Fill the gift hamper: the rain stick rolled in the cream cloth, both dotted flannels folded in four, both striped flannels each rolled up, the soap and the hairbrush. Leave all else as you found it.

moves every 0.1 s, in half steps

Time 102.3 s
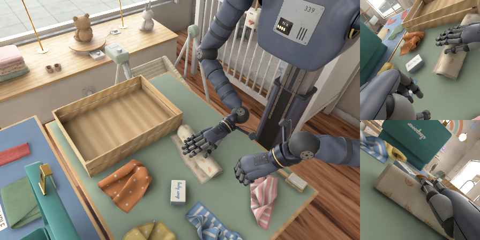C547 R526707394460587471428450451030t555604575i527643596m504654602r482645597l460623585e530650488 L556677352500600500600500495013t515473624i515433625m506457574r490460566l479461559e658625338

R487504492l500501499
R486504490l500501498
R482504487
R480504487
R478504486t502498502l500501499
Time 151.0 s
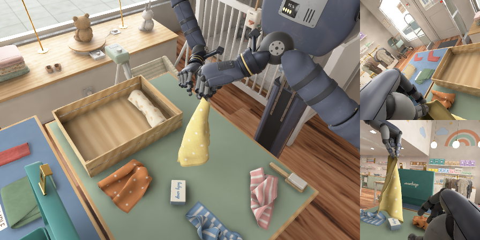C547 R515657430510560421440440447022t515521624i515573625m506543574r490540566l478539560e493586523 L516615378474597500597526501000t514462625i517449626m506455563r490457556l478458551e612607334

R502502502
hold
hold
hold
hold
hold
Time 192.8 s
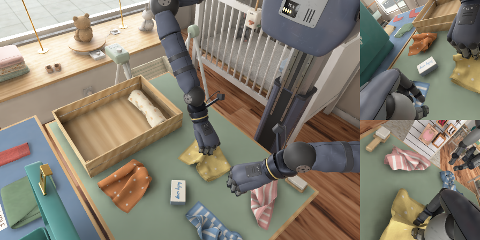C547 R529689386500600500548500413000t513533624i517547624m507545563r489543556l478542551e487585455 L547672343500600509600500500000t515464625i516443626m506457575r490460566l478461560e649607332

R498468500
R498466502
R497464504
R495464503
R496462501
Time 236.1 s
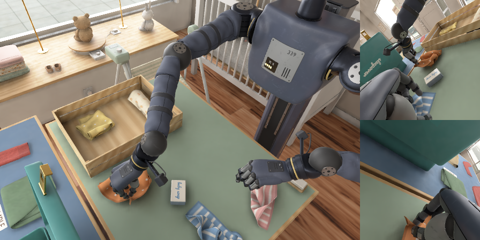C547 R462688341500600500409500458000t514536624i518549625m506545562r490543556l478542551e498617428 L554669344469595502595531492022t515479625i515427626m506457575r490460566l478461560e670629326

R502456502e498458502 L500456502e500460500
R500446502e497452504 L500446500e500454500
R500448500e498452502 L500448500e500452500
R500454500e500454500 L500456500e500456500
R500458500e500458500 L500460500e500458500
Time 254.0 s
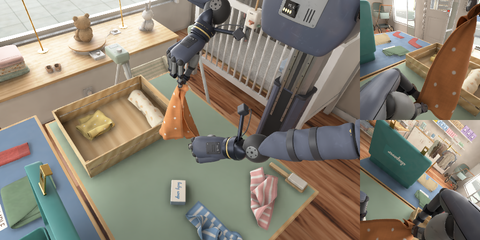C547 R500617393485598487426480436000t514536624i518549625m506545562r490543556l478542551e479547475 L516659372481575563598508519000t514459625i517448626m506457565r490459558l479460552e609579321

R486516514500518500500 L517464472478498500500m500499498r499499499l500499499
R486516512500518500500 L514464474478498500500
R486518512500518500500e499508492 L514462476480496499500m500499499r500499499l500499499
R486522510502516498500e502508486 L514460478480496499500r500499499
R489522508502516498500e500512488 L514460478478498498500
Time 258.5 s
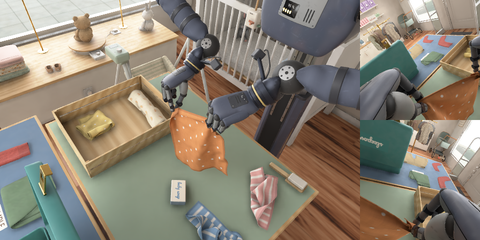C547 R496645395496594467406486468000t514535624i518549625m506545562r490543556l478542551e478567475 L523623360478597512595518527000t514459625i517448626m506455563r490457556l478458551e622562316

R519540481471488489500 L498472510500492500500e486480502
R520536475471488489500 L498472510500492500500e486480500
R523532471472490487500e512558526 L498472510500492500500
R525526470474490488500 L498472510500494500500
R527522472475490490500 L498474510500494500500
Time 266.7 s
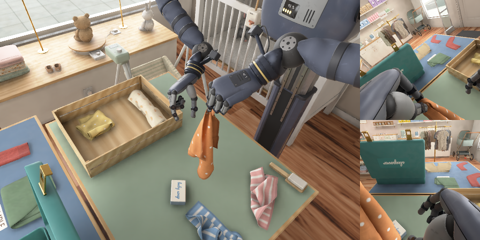C547 R506646389517576437409487460027t515518624i515576625m506544574r490540566l479539560e481583492 L522613363477597510591517537000t513459625i517448626m506455563r490457556l478458551e617556316

hold
hold
hold
hold
hold
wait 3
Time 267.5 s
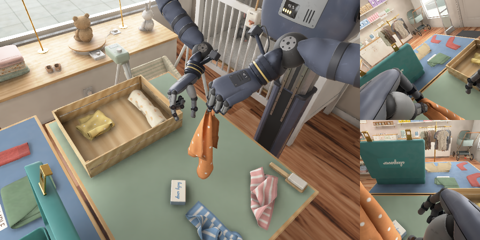C547 R506646389517576437409487460027t515518624i515576625m506544574r490540566l479539560e481583492 L522613363477597510591517537000t513459625i517448626m506455563r490457556l478458551e617556316

hold
hold
hold
hold
R503500505498504500500 L500500500500496500500
R505502509496508499500 L500500500500490500500
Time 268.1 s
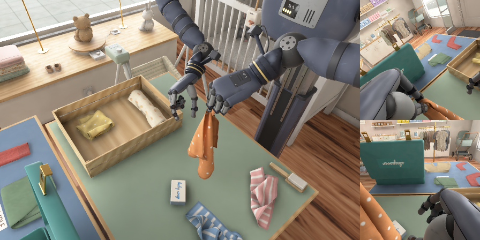C547 R506646390516575436409487461027t515518624i515576625m506544574r490540566l479539560e481584493 L522613363477597510591517538000t513459625i517448626m506455563r490457556l478458551e617557316

R508504515494514501500 L500498502500484500500
R509504518494518501500 L500498502500480500500
R513506518494520501500 L499500504500476500500
R513508518492522501500 L499500504500474500500
R513508518490524500500 L499500504498474500500
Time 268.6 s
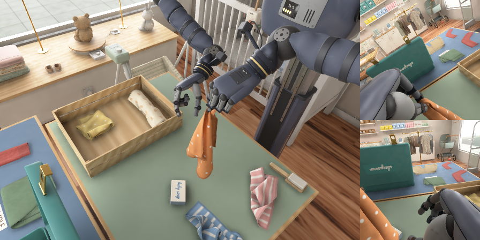C547 R508648394504571429403484479027t515518624i515576625m506544574r490540566l479539560e484591493 L522613364476597505581517556000t513459625i517448626m506455563r490457556l478458551e611558318

R514508516490524498500e525550498 L499500504498472500500
R516508513492524499500e527552496 L499500504500472500500
R514508512492524501500e529554495 L499500504500472500500
R513508508492524501500e535556496 L499500504500472500500e461498516
R511508508492524501500e538558500 L497500504500474500500
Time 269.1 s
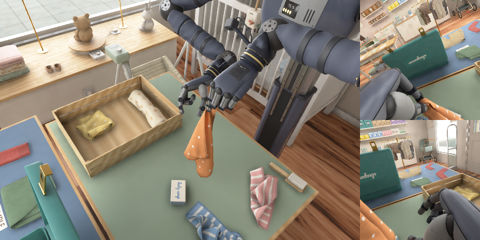C547 R511650397488565425401484502027t515518624i515576625m506544574r490540566l479539560e491605492 L521613365475597499564518575000t513459625i517448626m506455563r490457556l478458551e601559321

R509508506492524501500e543556499 L497498504500474500500
R510510504492524501500e545556497 L497500506500472498500
R508510501492524501500e547554496 L497500506500472498500
R508510499492524501500e550552494 L497502506500472500500
R509508495490524500500e554550491 L497500506500472500500
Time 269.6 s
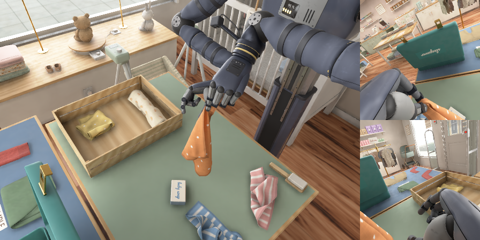C547 R513652398471559425404485525027t515518624i515576625m506544574r490540566l479539560e503619492 L521613366476597493543517589000t513459625i517448626m506455563r490457556l478458551e591561326

R511508492490524500500e557550487 L497500506500472500500e462492524
R514510490492524501500e562548482 L497500506500474500500e461478526
R514510488492524501500e564546480 L497498506498474500500e463472528
R514510486492524501500e567544477 L497498508498472500500e463474530
R517510483492524501500e569540473 L495500507500472500500e465474531
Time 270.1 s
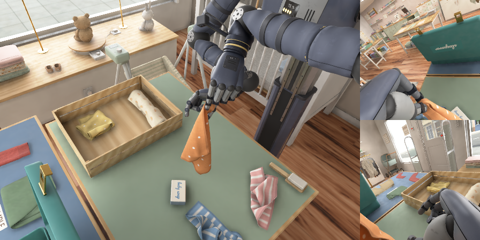C547 R515654395454553429412487547027t515518624i515576625m506544574r490540566l479539560e520632487 L520613367479597487520518596000t513459625i517448626m506455563r490457556l478458551e581556333

R517510481492524499500e572536469 L495500507500472500500e468474531
R518510479490524498500e574530468 L495498507500474500500e470474532
R518508479492522501500e572526469 L497500508500476498500e473474530
R517508481494520501500e568520471 L497500506500478498500e477474529
R512506486494516501500e555514477 L497500504500482500500e482480523
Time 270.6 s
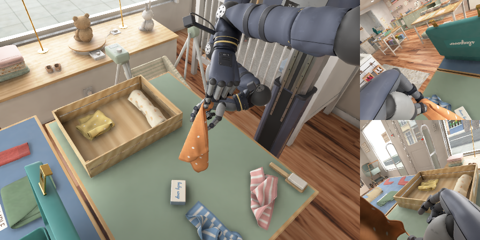C547 R519656390442549435423491563027t515518624i515576625m506544574r490540566l479539560e539639479 L519613368483597483499517598000t512459625i517448626m506455563r490457556l478458551e573549341

R508504489496510501500e539508484 L497498504500488500500
R505504495498504500500 L497500504500494500500e495490507
hold
L500500500
R500500500500500500500
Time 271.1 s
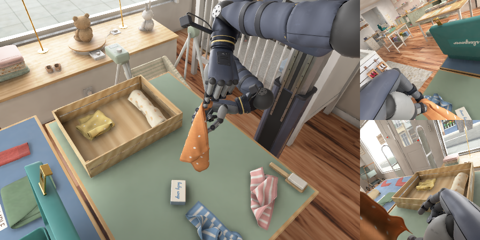C547 R520657389439547437426493566027t515518624i515576625m506544574r490540566l479539560e544640477 L518613369483597482493518598000t512459625i517448626m506455563r490457556l478458551e572547344

hold
hold
hold
hold
hold
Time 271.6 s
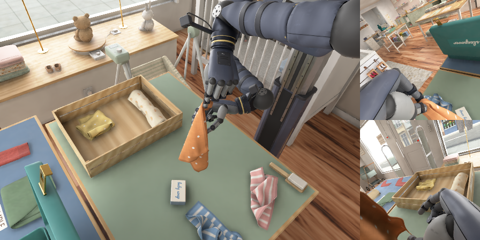C547 R520657389439547437426493567027t515518624i515576625m506544574r490540566l479539560e544640477 L518613369483597482494517598000t512459625i517448626m506455563r490457556l478458551e572547343

hold
hold
hold
hold
hold
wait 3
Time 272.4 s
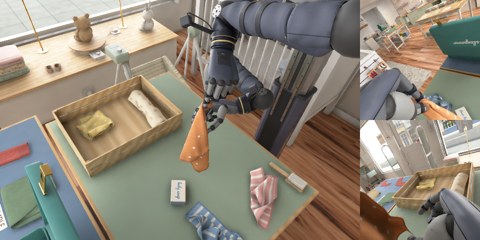C547 R520657389439547437426493567027t515518624i515576625m506544574r490540566l479539560e544640477 L518613369483597482494517598000t512459625i517448626m506455563r490457556l478458551e572547343

hold
hold
hold
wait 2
R497502495t500501500
R493504491t500506499i500495499r500500499l500500499e513502496
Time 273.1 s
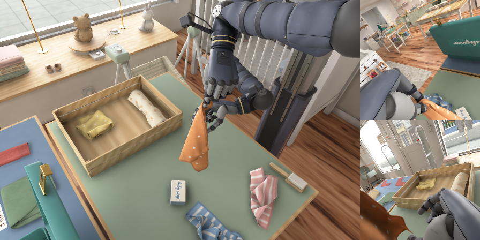C547 R519657388439547437426493567026t515519624i515575625m506544574r490540566l479539560e544640477 L518613369483597482494517598000t512459625i517448626m506455563r490457556l478458551e572547343

R488508486t500504500i500497500r499500500l500501500e521504495
R485512483t500504500i500497500r500500499e516502490
R481514479t501509499i501491499m500500498r500500498l501500498e503498484
R480514476t500501500i500499500m500500501r501500500l501500500e495498479
R479516478t500506499i500493499m500500499r500500499l500500499e493498481
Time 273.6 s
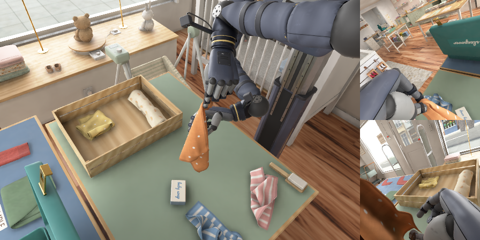C547 R515661383439547437426493567015t516526624i516568625m506543574r490540565l479539559e547640474 L518613369483597482494517598000t512459625i517448626m506455563r490457556l478458551e572547343

R481514481t499495501i499504501m500500501r500500502l500500501
R486510484
R492506489r500500501
R497504495
hold
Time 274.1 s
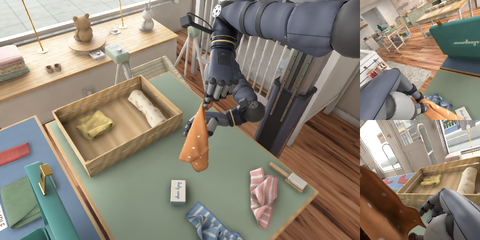C547 R512663380439547437426493567020t515522624i515571626m506544574r490540566l479539559e546640470 L518613369483597482494517598000t512459625i517448626m506455563r490457556l478458551e572547343

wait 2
Rt500506500i500495500
hold
Rt500506500i500494500
Rt500505500i500494500
Rt500505500i500494500
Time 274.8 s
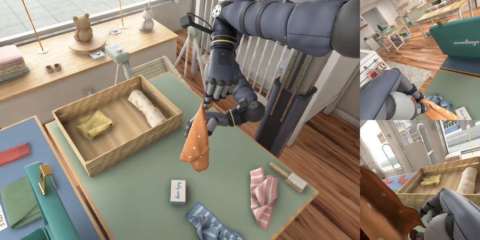C547 R512663380439547437426493566010t515529625i515565626m506544574r490540566l479539559e546640471 L518613369483597482494517598000t512459625i517448626m506455563r490457556l478458551e572547343

Rt500504500i500494500
Rt500505500i501494500
Rt500505500i501494500
Rt500505500i501494500
Rt500505500i501494500
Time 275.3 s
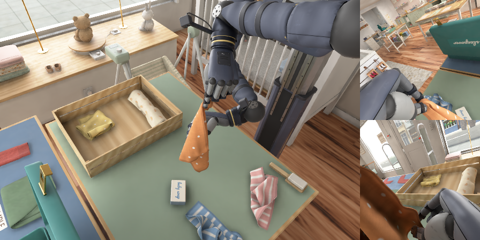C547 R512663380439547437426493566000t515536625i516556626m506544574r490540566l479539559e546640471 L518613369483597482494517598000t512459625i517448626m506455563r490457556l478458551e572547343

Rt500505500i501494499
Rt500505500i501494499
Rt500507499i501494498
Rt500508499
Rt500508497i500494498
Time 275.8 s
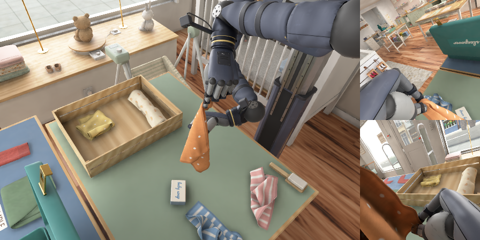C547 R512663380439547437426493567000t515538626i517551626m506544574r490540566l479539559e546640471 L518613369483597482494517598000t512459625i517448626m506455563r490457556l478458551e572547343

Rt501517495i502486495m500500498r500500498l500500498
Rt502523492i503480492m500500497r500500497
Rt503524491i504480491m500500497r500500497l501500497
Rm500500497r500500497
Rt502523491m500500497r500500497l501501498
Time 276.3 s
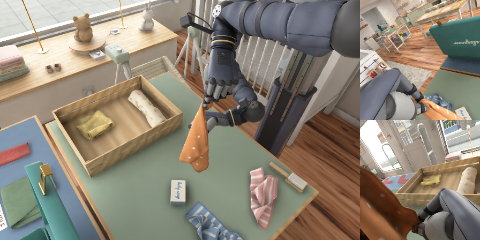C547 R512663380439547437426493567000t515539626i516552626m506544570r490540563l479539556e546640471 L518613369483597482494517598000t512459625i517448626m506455563r490457556l478458551e572547343

Rm500500497r500500497l501501498
Rm500500497r500500497l500500498
Rm500500497l500500498
Rm500500497r500501497l500500498
Rm500500497l500501498
Rm500501498
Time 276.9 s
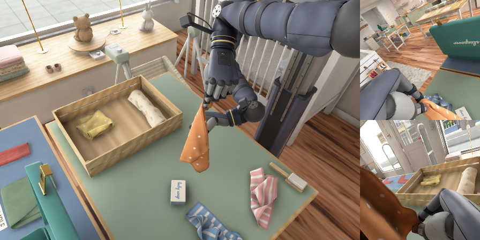C547 R512663380439547437426493567000t515540626i516552626m507544565r490540558l479540553e546640471 L518613369483597482494517598000t512459625i517448626m506455563r490457556l478458551e572547343

Rm500501498r499501499l500501499
Rl500501499
Rr500501499
Rr500502499
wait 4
R498498502504498501500
R495494503506494501500 L503500496
R493492507510488500500 L503500494502502500500
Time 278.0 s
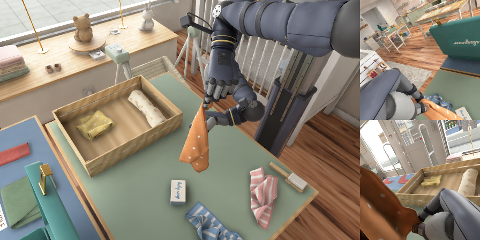C547 R512663380440549437425491565000t515540626i516552626m507545563r490543556l478542551e545640471 L519613368483597482494517598000t512459625i517448626m506455563r490457556l478458551e572547343

R490490511514486500500 L503502492502504500500
R488488512516484501500 L504502490500506502500
R486486512518482501500 L506502491500506502500
R486486514518480501500 L506502491500506500500
R486486514518480503500 L506504489500506500500
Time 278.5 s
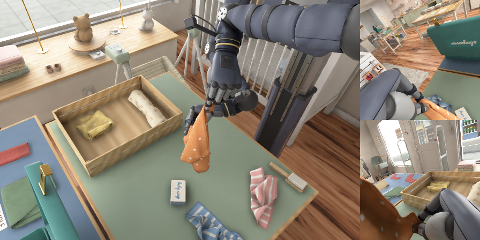C547 R509660383449558436416482550000t514540626i516552626m507545563r490543556l478542551e538639479 L520613366482597483498517599000t512459625i517448626m506455563r490457556l478458551e575547340

R484484514518480503500e459488528 L506506489
R484484514518482501500e459486526 L506506491502504500500
R486482514520482501500 L506508489502506500500
R486482512520480501500 L506508489500506500500
R486482512518480501500 L508508489500506500500
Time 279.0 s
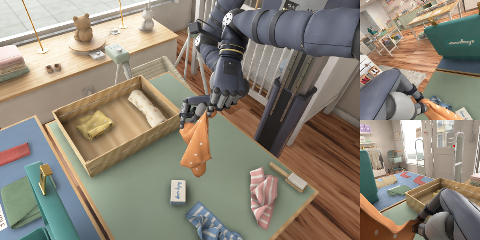C547 R505656387459568439409473531000t514540625i516552626m507545563r490543556l478542551e528635486 L521615363481597485503516599000t512459625i517448626m506455563r490457556l478458551e578547337

R484480514518482501500 L506508489502506500500
R484478514518482501500 L506510489502506500500
R486478512518480501500 L506510491500506502500
R486480512518480501500 L506512491500504502500
R486478512518482501500 L506512491500504500500
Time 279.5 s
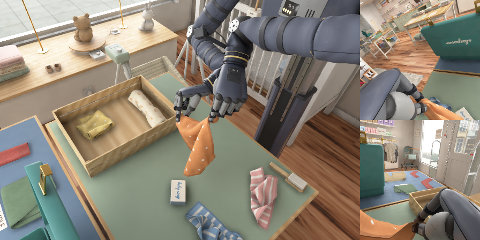C547 R502651390469578445405469509000t514540625i516552626m507545563r490543556l478542551e519630492 L523618361479597486508516598000t512459625i517448626m506455563r490457556l478458551e581548334

R486476510520482501500e461474514 L506512491500506500500
R488476510520480501500e460470512 L505514493502506500500
R488476510518480501500t503522492 L503514492502506500500
R489478508518482501500 L503512492500506500500
R489476506518482501500 L503512494500506502500
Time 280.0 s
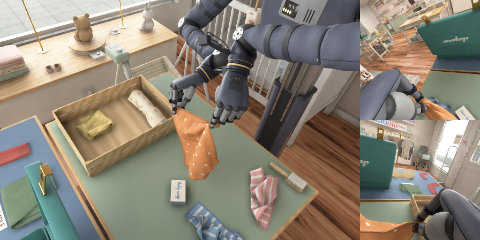C547 R499646393476585454406468489000t514540625i516552626m507545563r490543556l478542551e509623495 L524621359479597488513515598000t512459625i517448626m506455563r490457556l478458551e584549332

R489476506518480501500 L503514494500504502500
R489476506518480501500 L503514494500504500500
R491476507520480501500 L501514496502506500500
R491476505520482501500 L501514496502506500500e507500495
R491476503518482501500 L501514496500506500500
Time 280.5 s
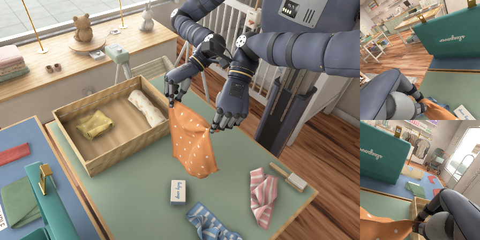C547 R496639395483593467411471465000t514541625i516553626m507545563r490543556l478542551e501616496 L524625357477597490518514597000t512459625i517448626m506455563r490457556l478458551e586551330

R491478503518480501500 L500512498500506500500
R491478503518480501500e472466497 L500512500500506500500
R493478503518482501500e472466495 L500512500500506502500
R493478503518482501500 L500512500502506502500
R496482501518482501500 L500510498502504500500
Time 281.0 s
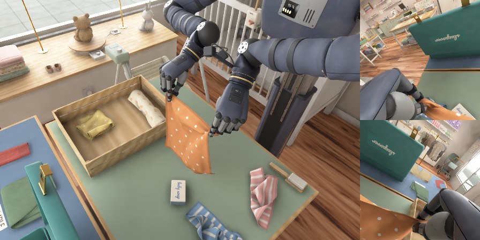C547 R494634397486597480419477446000t513541625i516553626m507545563r490543556l478542551e494608495 L524629357476597492523514596000t512459625i517448626m506455563r490457556l478458551e587552329

R496484499516484501500 L498508498500504500500
R496486499512488500500 L498506500500504500500
R496490501508492501500
R498496502504496501500 L500502500
L500500500
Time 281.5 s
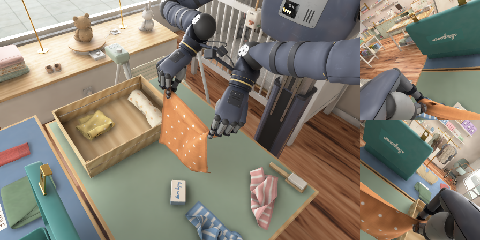C547 R493631397487598489425483436000t513541625i516552626m507545563r490543556l478542551e492605493 L523630357476597493526514596000t512459625i517448626m506455563r490457556l478458551e587553329

hold
hold
hold
hold
hold
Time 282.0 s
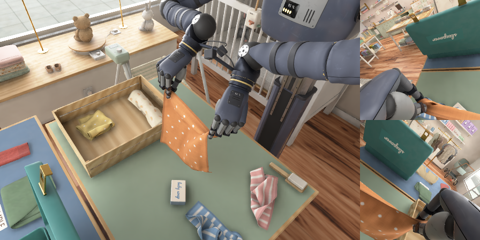C547 R493631397487598489425483436000t513541625i516552626m507545563r490543556l478542551e492605493 L523630357476597493526514596000t512459625i517448626m506455563r490457556l478458551e587553329

hold
hold
hold
hold
hold
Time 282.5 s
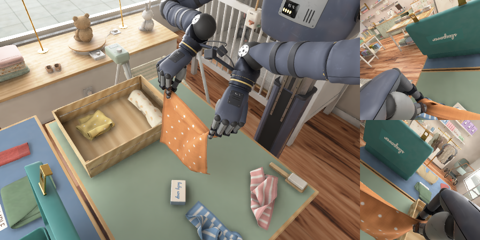C547 R493631397487598489425483436000t513541625i516552626m507545563r490543556l478542551e492605493 L523630357476597493526514596000t512459625i517448626m506455563r490457556l478458551e587553329

hold
hold
hold
hold
hold
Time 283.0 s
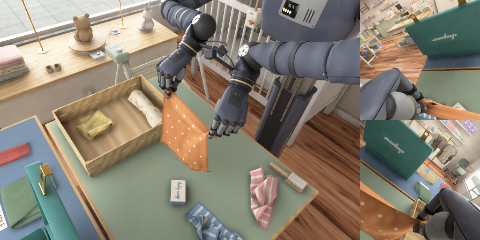C547 R493631397487598489425483436000t513541625i516552626m507545563r490543556l478542551e492605493 L523630357476597493526514596000t512459625i517448626m506455563r490457556l478458551e587553329

Le507516493
L500500502e517552485
Le527582482
Le533594485
Le532594493
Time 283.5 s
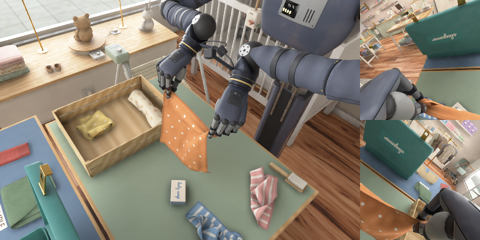C547 R493631397487598489425483436000t513541625i516552626m507545563r490543556l478542551e492604493 L523630357476597493526513596000t512458625i517448626m506455563r490457556l478458551e592567326

Le531590499
Le529590507
Le528590515
Le527588521
Le524582526
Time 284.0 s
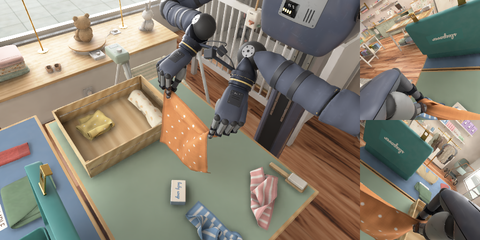C547 R493631397487598489425483436000t513541625i516552626m507545563r490543556l478542551e492605493 L523630357476597493526513596000t512458625i517448626m506455563r490457556l478458551e599591329

Le521580534
L500500500e522580540
Le519578546
Le518574552
Le515570557
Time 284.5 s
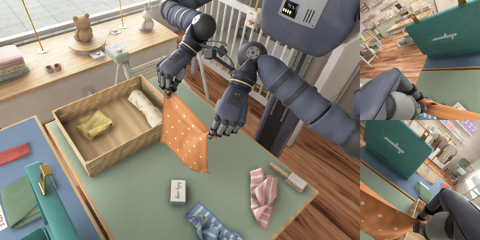C547 R493631397487598489425483436000t513541625i516552626m507545563r490543556l478542551e492605493 L523630357476597493526513596000t512458625i517448626m506455563r490457556l478458551e604612340

R500498500 Le514566563
Le511562569
Le510558575
Le507554580
Le504550586
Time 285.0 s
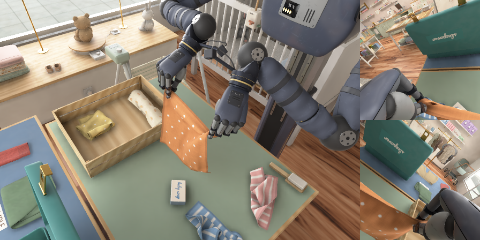C547 R493631397487598489425483436000t513541625i516552626m507545563r490543556l478542551e492604493 L523630357476597493526513596000t512458625i517448626m506455563r490457556l478458551e607627359

Le504542588
R500508500 L502510500e508528564
R500522500 L502522500
R502536502 L502534500
R504544503 L502542502
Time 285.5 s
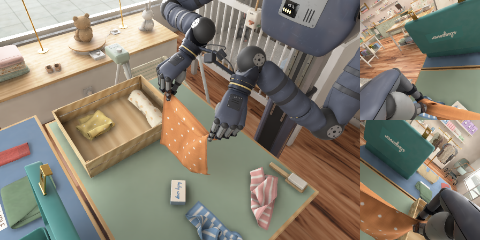C547 R493635397487598489425483436000t513541625i516552626m507545563r490543556l478542551e493606494 L524634357476597493526514596000t512458625i517448626m506455563r490457556l478458551e609634373

R505544505 L505546505
R509542508 L511542510500500502500
R521534518497500504500 L523534520497500504500
R538528529497500506500 L538528529495500505500
R549524534495500507500e517512529 L547524534495500507500
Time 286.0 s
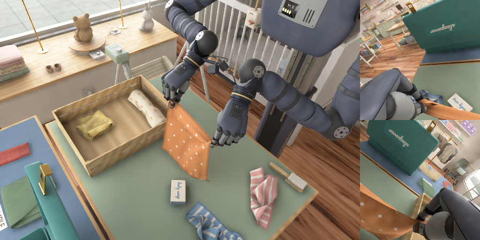C547 R498645401485598488425480437000t513541625i516552626m507545563r490543556l478542551e497610499 L528645361474596491525516595000t512459625i517448626m506455563r490457556l478458551e619638376

R551522537495500507500 L551522537495500507500
R549524534495500507500 L549524534495500505500e560508508
R545524532495500505500 L543524531495500505500
R541526531495500505500 L542526529497500508500
R541526531497500506500 L543526531497500508500
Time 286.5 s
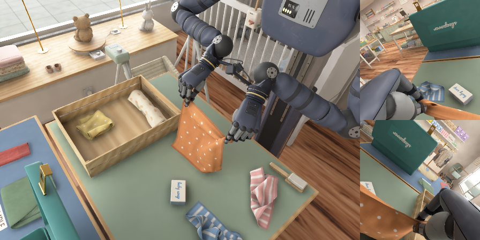C547 R510651410479596483427473438000t513541625i516552626m507545563r490543556l478542551e503614507 L540651370468594487524522595000t512459625i517448626m506455563r490457556l478458551e635640379

R543526531497500506500 L543526531495500505500
R543526531497500506500 L543528531495500503500
R541528531497500506500e523510522 L541530531497500504500e548494506
R541530531497500506500e521508520 L540530529497500504500
R540532529497500504500 L540532529497500504500
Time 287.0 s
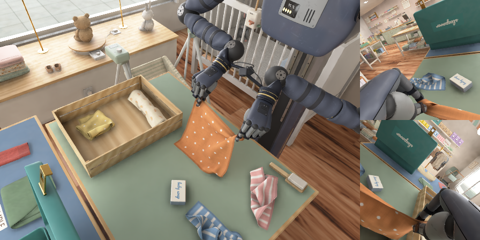C547 R521658418474594480428467439000t513541625i516552626m507545563r490543556l478542551e510617513 L551658378464592483523526594000t512459625i517448626m506455563r490457556l478458551e649639382

R540532529497500504500 L540534529497500504500
R540534529495500503500 L540534529497500504500
R538536529497500504500 L538534529497500506500
R536536526497500504500 L536536526497500506500
R534538526497500504500 L535538524497500504500e530492503
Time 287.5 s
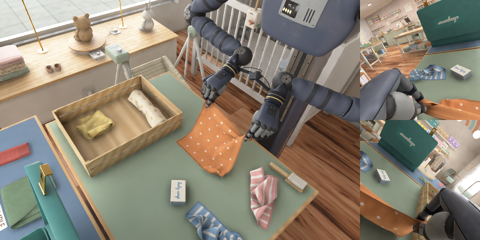C547 R530666425471593477429463439000t513541625i516552626m507545563r490543556l478542551e517620518 L560666385461590481522529593000t512459625i517448626m506455563r490457556l478458551e660636385

R533538524497500504500 L533538524497500504500e522494502
R529534521497500504500 L529536521
R522528516 L522528516498500502500
R516522513498500502500 L516520511498500502500
R509512506 L509512506
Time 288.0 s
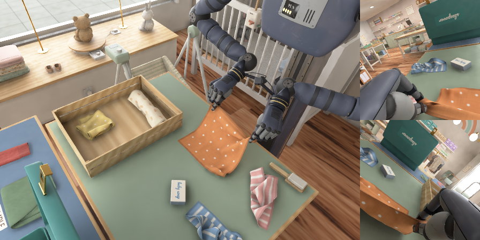C547 R538676431468591475431460441000t513541625i516552626m507545563r490543556l478542551e522623520 L568675390458588479521532592000t512459625i517448626m506455563r490457556l478458551e665635386

hold
hold
L500500500
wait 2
R503502505502500498500e494498497 L504502503
R509506508 L509506508502500498500
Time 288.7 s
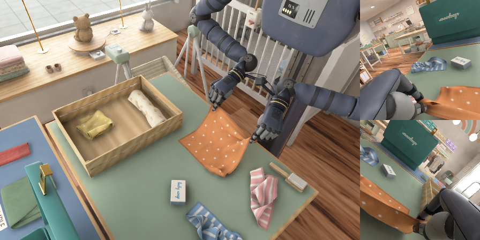C547 R538676431469591475431460441000t513541625i516552626m507545563r490543556l478542551e522623520 L568676391458588479521532592000t512459625i517448626m506455563r490457556l478458551e665635386

R514508510503500496500 L516510513503500494500
R520512515505500493500 L522510516505500493500
R523514518506500491500 L525512518505500493500
R523514518506500491500 L527514521506500491500
R525514518507500493500 L529516521508500491500
